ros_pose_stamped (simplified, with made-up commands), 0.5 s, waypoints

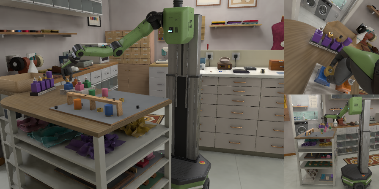R 506 -623 980, 0 0 -100, 0 -100 0, 13, tips 12 27 124, 18 65 125, 7 44 70, -10 42 62. Base. Camera 1714 593 1260, -86 -46 -24, -47 89 -2
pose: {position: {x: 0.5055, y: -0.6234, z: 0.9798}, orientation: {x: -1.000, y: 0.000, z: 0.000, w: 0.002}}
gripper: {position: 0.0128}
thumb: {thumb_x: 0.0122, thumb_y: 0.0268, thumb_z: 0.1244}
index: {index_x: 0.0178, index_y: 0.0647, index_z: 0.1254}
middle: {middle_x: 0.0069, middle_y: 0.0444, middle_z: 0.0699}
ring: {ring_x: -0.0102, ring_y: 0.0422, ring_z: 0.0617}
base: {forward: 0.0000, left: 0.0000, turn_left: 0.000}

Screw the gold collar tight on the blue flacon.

pose: {position: {x: 0.5056, y: -0.6232, z: 0.9802}, orientation: {x: -1.000, y: 0.000, z: 0.000, w: 0.002}}
gripper: {position: 0.0201}
thumb: {thumb_x: 0.0101, thumb_y: 0.0222, thumb_z: 0.1244}
index: {index_x: 0.0194, index_y: 0.0701, index_z: 0.1253}
middle: {middle_x: 0.0069, middle_y: 0.0443, middle_z: 0.0700}
ring: {ring_x: -0.0102, ring_y: 0.0422, ring_z: 0.0610}
